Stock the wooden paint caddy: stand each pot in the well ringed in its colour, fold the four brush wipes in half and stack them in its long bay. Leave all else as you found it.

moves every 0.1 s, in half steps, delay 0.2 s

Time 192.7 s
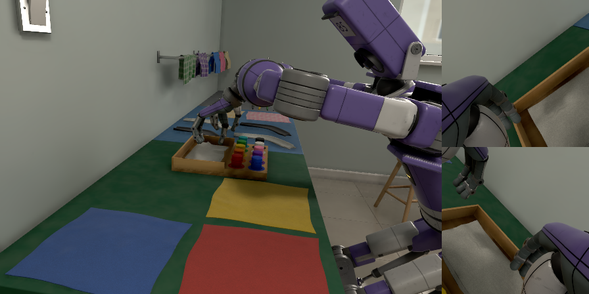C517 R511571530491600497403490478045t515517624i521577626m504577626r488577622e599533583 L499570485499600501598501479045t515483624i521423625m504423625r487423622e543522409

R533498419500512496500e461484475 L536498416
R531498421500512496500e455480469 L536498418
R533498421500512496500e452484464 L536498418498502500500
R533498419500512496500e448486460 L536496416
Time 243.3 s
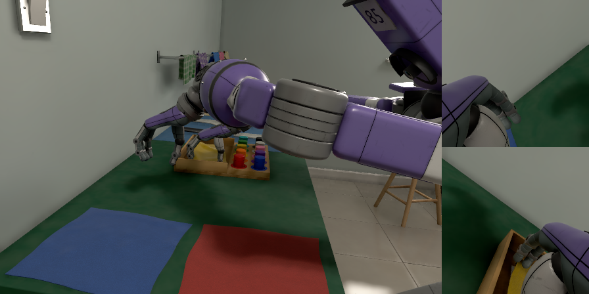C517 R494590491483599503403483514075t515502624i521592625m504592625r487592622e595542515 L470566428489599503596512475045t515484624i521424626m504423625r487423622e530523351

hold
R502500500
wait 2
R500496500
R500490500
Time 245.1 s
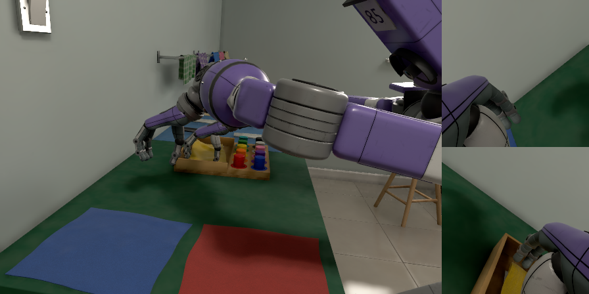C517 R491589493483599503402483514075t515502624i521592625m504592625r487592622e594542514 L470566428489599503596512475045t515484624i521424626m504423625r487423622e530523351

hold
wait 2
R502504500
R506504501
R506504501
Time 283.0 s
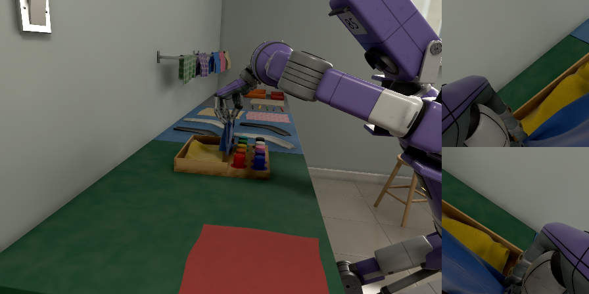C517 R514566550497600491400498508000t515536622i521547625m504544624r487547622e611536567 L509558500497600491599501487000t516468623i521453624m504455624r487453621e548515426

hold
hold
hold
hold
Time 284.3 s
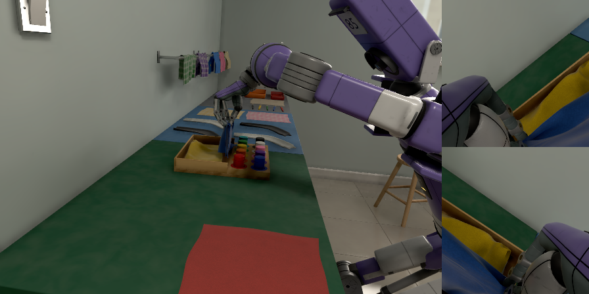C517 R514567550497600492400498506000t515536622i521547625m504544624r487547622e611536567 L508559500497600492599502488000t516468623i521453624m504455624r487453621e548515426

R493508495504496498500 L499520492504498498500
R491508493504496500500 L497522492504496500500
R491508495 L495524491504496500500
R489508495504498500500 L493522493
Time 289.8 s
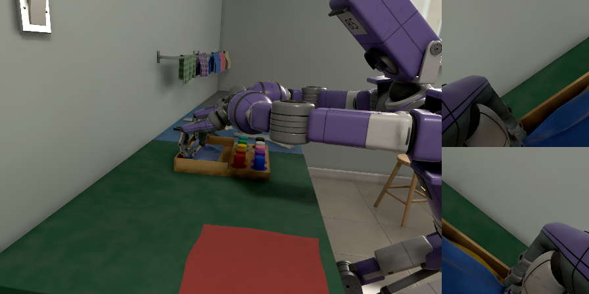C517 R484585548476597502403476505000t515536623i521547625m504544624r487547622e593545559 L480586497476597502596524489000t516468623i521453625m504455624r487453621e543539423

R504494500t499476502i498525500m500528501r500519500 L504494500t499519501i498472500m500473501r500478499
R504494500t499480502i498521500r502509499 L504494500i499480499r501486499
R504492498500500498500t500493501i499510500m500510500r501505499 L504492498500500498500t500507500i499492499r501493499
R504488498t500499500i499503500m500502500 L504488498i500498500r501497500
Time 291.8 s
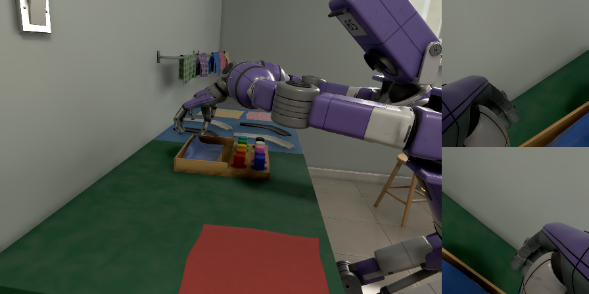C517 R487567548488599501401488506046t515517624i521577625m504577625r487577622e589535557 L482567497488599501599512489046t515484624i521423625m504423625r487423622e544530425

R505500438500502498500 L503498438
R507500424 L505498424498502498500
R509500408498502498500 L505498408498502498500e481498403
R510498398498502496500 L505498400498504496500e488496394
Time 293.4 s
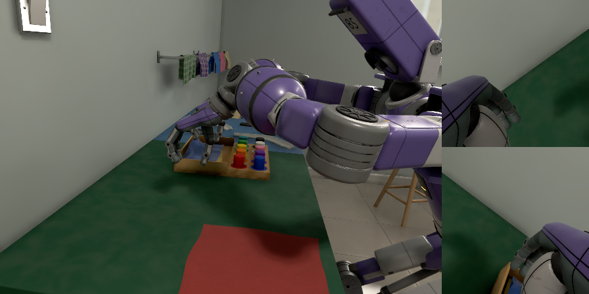C517 R495567478495600501401494511046t515517624i521577625m504577625r487577622e567531535 L488566427494600501598506484046t515484624i521423625m504423625r487423622e550532355

R534510399500500498500e467494434 L534510401e569504423
R538512402500500498500e470492432 L538512402500500498500e577500428
R541514404e474496431 L541514404
R543516404498500498500e476502427 L543516404
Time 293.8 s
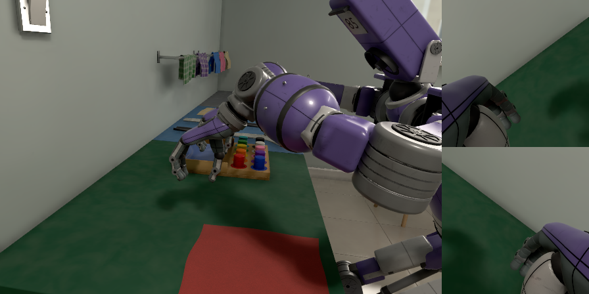C517 R502569457496600501401496511046t515517624i521577625m504577625r487577622e559531523 L494568406495600500598505483046t515484624i521423625m504423625r487423622e562534339

R545518403e479504421 L545518403498500496500
R543518404500500498500e483504420 L543516404
R543516406500500498500 L543516404
R543516408 L543518406500498498500
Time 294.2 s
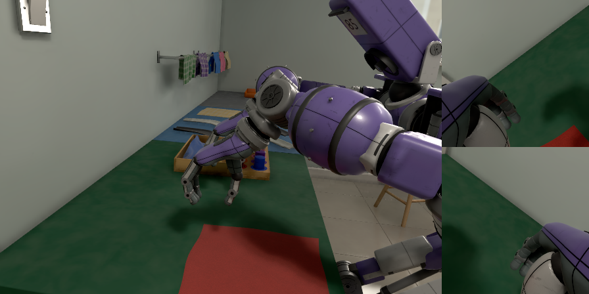C517 R510572437497600500401497512046t515517624i521577625m504577625r487577622e554531508 L503571386496600500598504482046t515484624i521423625m504423625r487423622e579535327

R540514414e497488419 L540514414
R538514418500500498500e503476424 L538514418
R533512427e506482434 L535512427498500498500
R529510437 L530510435
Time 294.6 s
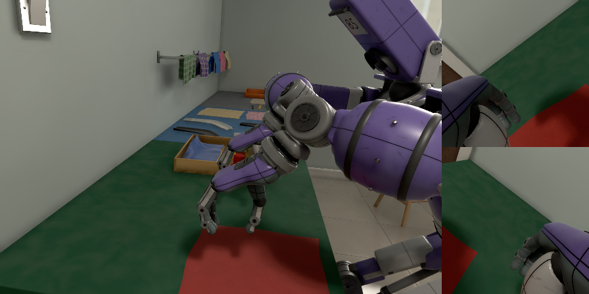C517 R519575418498600501401498512046t515517624i521577625m504577625r487577622e553531491 L512575367498600500599502483046t515484624i521423625m504423625r487423622e598536320

R525510444498498498500 L525510444
R522508452 L522508452
R517508462 L518508462500500498500
R514506469 L514506469
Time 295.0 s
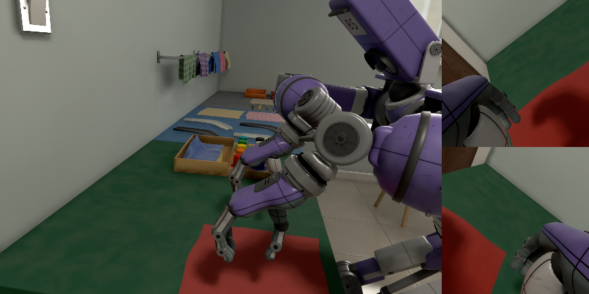C517 R525577405499600501401499511046t515517624i521577625m504577625r487577622e554529477 L518577354498600500599502483046t515484624i521423625m504423625r487423622e610536317

R508502483 L508504483
L503500492
hold
hold
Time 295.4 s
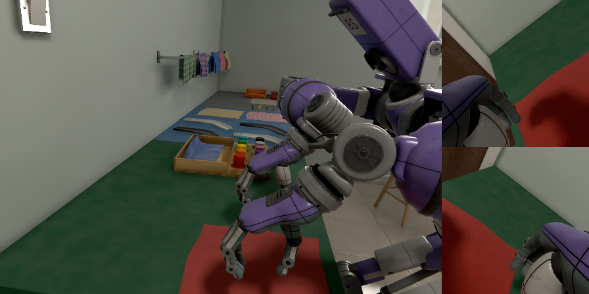C517 R528579398500600500401500511046t515517624i521577625m504577625r487577622e555531471 L521578347499600500599501483046t515484624i521423625m504423625r487423622e615535317

hold
hold
R500510500 L500510502
R500518502 L500520502
R502526502 L502528502
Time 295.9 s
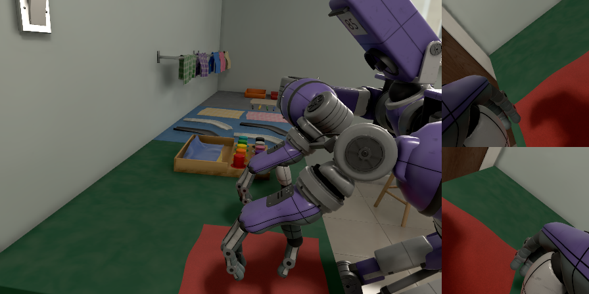C517 R528579398500600500401500511046t515517624i521577625m504577625r487577622e555530471 L521578347499600500599501483046t515484624i521423625m504423625r487423622e615535317

R502528502 L502528500
R502532502 L502532500
R500530502 L502532500
R500530502 L502530500
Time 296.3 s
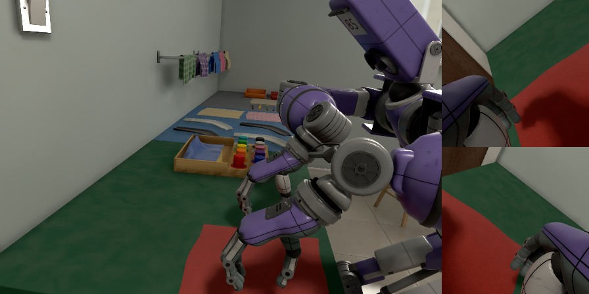C517 R529584399500600500401500511046t515517624i521577625m504577625r487577622e555533472 L521583348499600500599501483046t515484624i521423625m504423625r487423622e616535317

R502528502 L502528502
R502526502 L502526502
R502522500 L500524502
R500518500e500520498 L500520500
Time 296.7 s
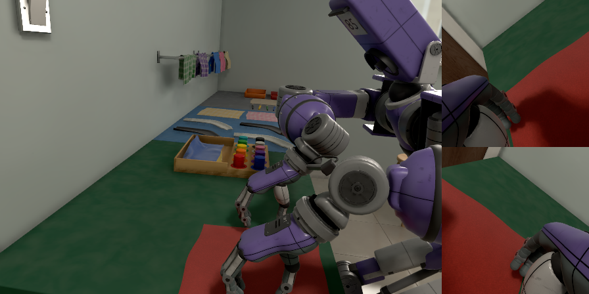C517 R529590399500600500401500511046t515517624i521577625m504577625r487577622e555537472 L522590348499600500599501483046t515484624i521423625m504423625r487423622e616535317

R500516502e500524500 L500516500
R500514502e500520500 L500512500
R500510500 L502510502
hold
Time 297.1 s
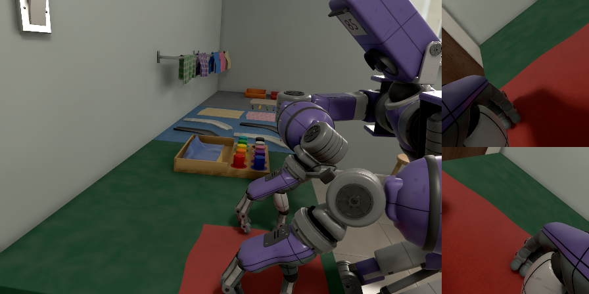C517 R529594399500600500401500511046t515517624i521577625m504577625r487577622e555541472 L522594348499600500599501483046t515484624i521423625m504423625r487423622e615535317

R502504500 L500504500
Lm500501500
hold
R500504500t500502500i500498500m500497500r500497500 Lt500497500i500503500m500503500r500503500
R498504500t500505500i500495500m500495500r500494500 Lt500495500i500505500m500505500r500505500
R496504502502500502500 L496504500r500505500
R494504501i500496500m500495500r500494500 L494504499500500502500i500505500m500505500r500505500
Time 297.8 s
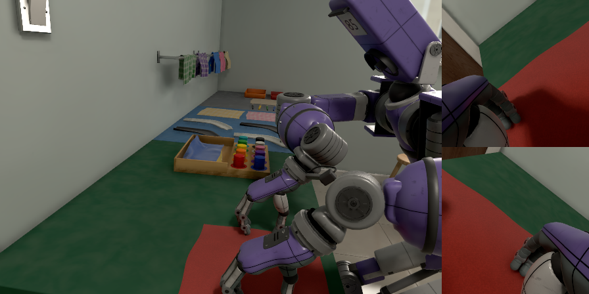C517 R529594399500600500401500511045t515517624i521577625m504577625r487577622e555542472 L522594348499600500599501483046t515484624i521423625m504423625r487423622e615535317

R492504501t500501500i500496500m500495500r500494500 L492504499t500495500i500505500m500505500r500505500
R492504501i500496500m500495500r500494500 L494504499t500499500i500505500m500505500r500505500
R492506501i500496500m500495500r500494500 L492504501i500505500m500505500r500505500
R492504501t500502500i500496500m500495500r500494500 L492504501i500505500m500505500r500505500
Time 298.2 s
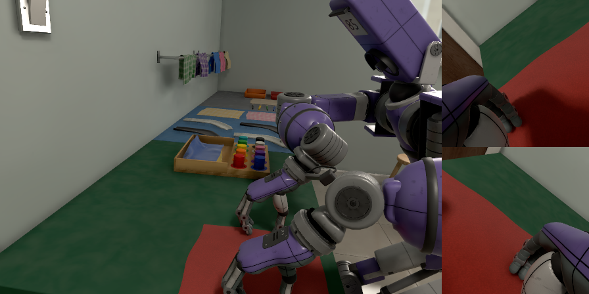C517 R528594399499600500401499511040t515516625i521571625m504571625r487568622e555542472 L521594348498600500599501483039t515484625i521430625m504429625r488430622e615535317

R492504503i500496500m500495500r500494500 L492504499i500505500m500505500r500505500
R492504503i500496500m500495500r500494500 L492504499t501496500i500505500m500505500r500505500
R492504503500500502500i500496500m500495500r500494500 L492504499i500505500m500505500r500505500
R492504501i500496500m500495500r500494500 L492504501i500505500m500505500r500505500
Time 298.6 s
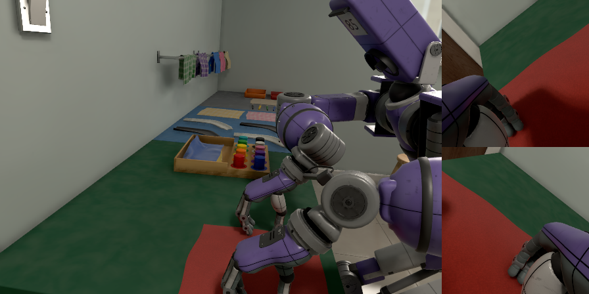C517 R528594399499600500401499511038t514513625i521567625m504565625r487562622e555542472 L520594348499600500599501483037t514487625i521435625m504435625r488436622e613535317

R492504501i500496500m500495500r500494499 L492504501502500502500i500506500m500505500r500505500
R492504501i500495500m500495500r500494499 L492504501i500506500m500505500r500505500
R492504503i500495500m500495500r500494500 L492504499i500506500m500505500r500506500
R492504503i500495500m500495500 L492504499i500506500m500505500r500506500
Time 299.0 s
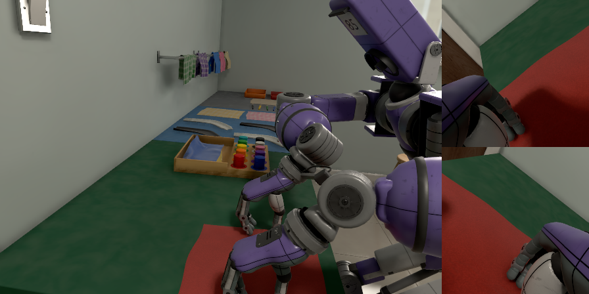C517 R526594399499600500401499511033t515511625i521561625m504558625r487553622e555542473 L519594349498600500599502483031t515488625i521442626m504442625r487443622e612536317

R492504501502500502500i500495500m500495500 L492504499500500502500i500507499m500506500r500506500
R494504501i500495500m500495500 Li500506499m500506500r500505500
Ri500495500m500495500 L498504500m500506500
R496504502500500502500i500495499 Lt501476496i499509496m501505497
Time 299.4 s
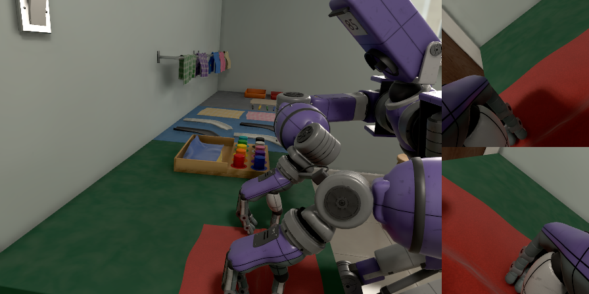C517 R525594400499600500401499511028t515512625i521556625m504553625r487548622e555542473 L518594349498600500599502483026t515489625i521448626m504447626r487449622e612536317

Rt500511499m500499499 Lt503461489i498516492m501509494
Rt502528496i499491496m501495497 Lt505454481i497522487m502512492
Rt504543488i498484492m501490494 Li497519489m501510495
Rt505548480i498479488m501487493 Lt504462482
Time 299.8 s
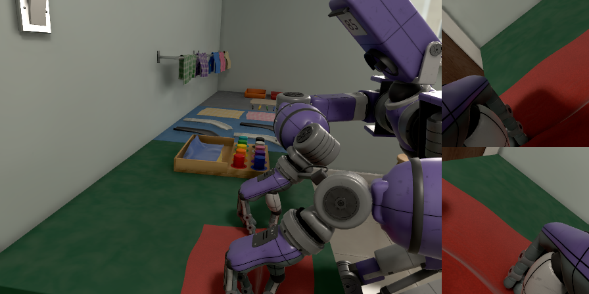C517 R525594400498600500401498511021t515512625i521549625m504548626r487547622e555542473 L518594349497600500599503483000t516472623i520458622m504455623r487453622e612536317

Rt504537482i498480489 Lt504460481
Ri497480489 Lm501508495
Rt504537482i497479488 Lt504459481
Rt505539481
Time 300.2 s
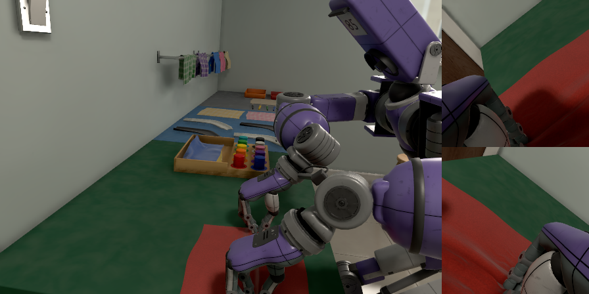C517 R525594400498600500401498511000t516532623i520544623m505542623r487547622e555542473 L518594349497600500599503483000t516471623i521458623m505457623r487453622e612536317

L498502500t504459480
R500502500t505539480 L498498500
R498496500 L498494500
R498492500 L498488500
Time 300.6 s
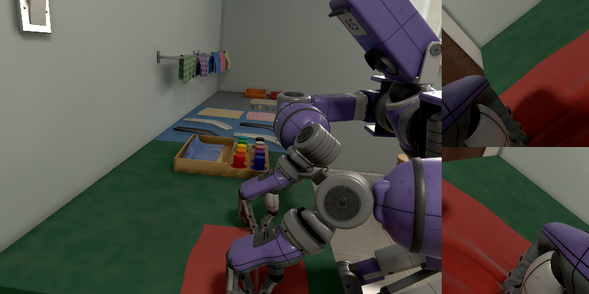C517 R525594400497600500401497511000t516533623i521544623m505542623r487547622e555542473 L518594349497600500599503483000t516470624i521457623m504457623r487453622e612536317

R500486500 L498484500
R502482500 L500480500
R500480500 L500478500
R500480500 L500478500
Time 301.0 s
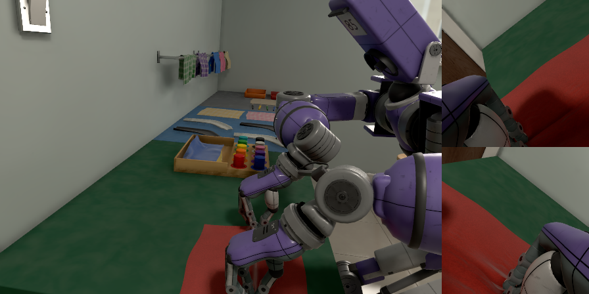C517 R525592400498600500401498511000t516533623i521544623m505542623r487547622e554541473 L517592349497600500599503483000t516470624i521456623m504457623r487453622e612536317

R500480500 L500478500
R500482500 L500480500
R500484500 L500484500
R500490500 L500492500
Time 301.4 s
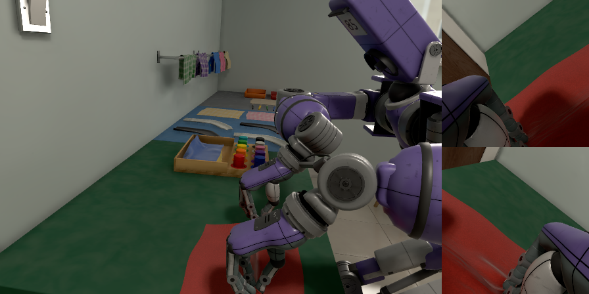C517 R525588400498600501401497511000t516533623i521544623m505542623r487547622e554539473 L518587349497600500599503483000t516470624i521456623m504457623r487453622e612535317

hold
L500500500
hold
R500498500 L500496500
R500486500 L500486500
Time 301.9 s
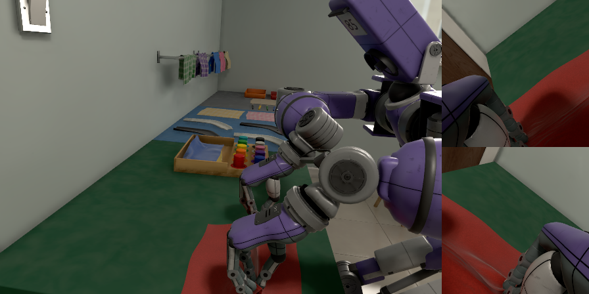C517 R525586400498600500401498511000t516533623i521544623m505542623r487547622e554538473 L518585349497600500599503483000t516469624i521456623m504457623r487453622e612535317

R498472500e500478498 L498474500
R498458502e500468498 L498458502
R498448502e502456500 L498446502
R495436506e506434505 L496436504
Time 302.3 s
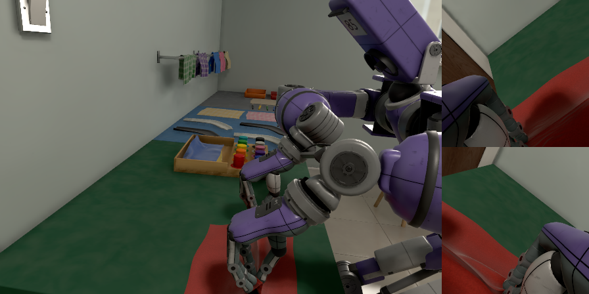C517 R524583400497600501401497511000t516533623i521544623m505542623r487547622e554536473 L517583349497600500599503483000t516469624i521456623m504457623r487453622e612535317

R493430509e509422507 L493430507e480504500
R486432518e506436517 L486432518
R479440528e507446525 L478440530
R469448543e506450539 L469450543
